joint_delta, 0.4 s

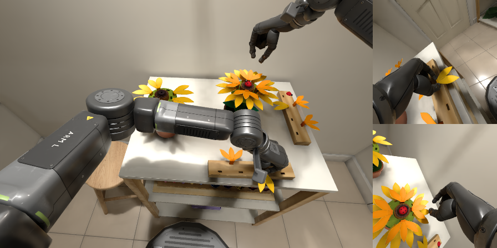R joints 97 38 -79 73 92 -66 -5, 622 -179 1049, 0 0 -100, 77 64 0, 7, tips 15 31 124, 16 62 126, 7 44 74, -10 40 66, -21 39 59. L joints 77 -2 -95 91 69 -49 8, 330 -214 839, 0 0 -100, -5 100 0, 3, tips 15 -34 124, 16 -60 125, 7 -44 73, -10 -41 64, -21 -39 58. Torso joints 276. Base. Head 5 49. Camera 97 4 1359, 61 5 -79, 8 -100 -1

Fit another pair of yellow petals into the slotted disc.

R500500500500500500500501t500500500i499500500m500500500r500500499l500500500 L495500512478548499466497t500497500i500502500m500500500r500500500l500500501 B500500500
